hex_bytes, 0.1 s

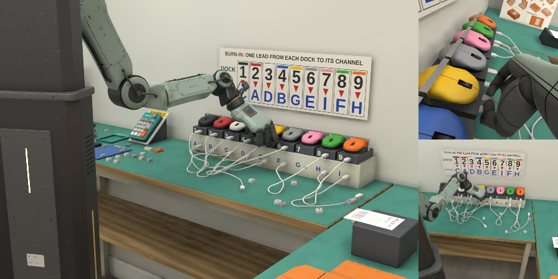R 187 468 1781, 25 93 27, 67 3 -74, 0, tips 20 43 129, 24 70 131, 8 55 75, -14 52 67. Base. Camera 552, 0 24 97, 100 0 0

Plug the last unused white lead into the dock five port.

804802802800800800FFF800800800800800800800800800800800800800800800
